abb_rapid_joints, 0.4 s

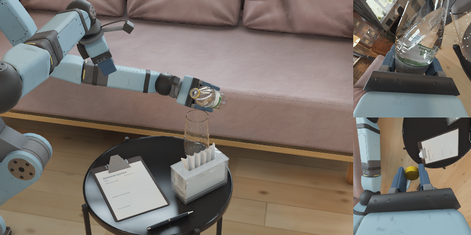R joints 79 5 -93 94 -117 74 -116, 525 140 853, 26 22 -94, 49 -87 -7, 30. L joints 25 3 13 55 104 -33 17, 787 340 654, 95 -33 0, -19 -56 -81, 61. Torso joints 203. Camera 986 -1052 1563, -18 80 -57, 98 22 0
T_ROB_R: MoveAbsJ [79.4,4.6,-92.9,94.5,-116.5,74.4,-115.8], vmax, fine, tool0;
T_ROB_R: g_MoveTo 30.2;
T_ROB_L: MoveAbsJ [24.7,3.0,13.2,54.9,103.8,-33.3,16.6], vmax, fine, tool0;
T_ROB_L: g_MoveTo 61.4;
Set_torso [202.6];

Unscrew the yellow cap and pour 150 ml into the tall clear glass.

T_ROB_R: MoveAbsJ [79.4,4.6,-92.9,94.6,-116.5,74.4,-115.8], vmax, fine, tool0;
T_ROB_R: g_MoveTo 0.0;
T_ROB_L: MoveAbsJ [28.4,1.8,15.9,49.8,103.7,-32.8,2.4], vmax, fine, tool0;
T_ROB_L: g_MoveTo 51.2;
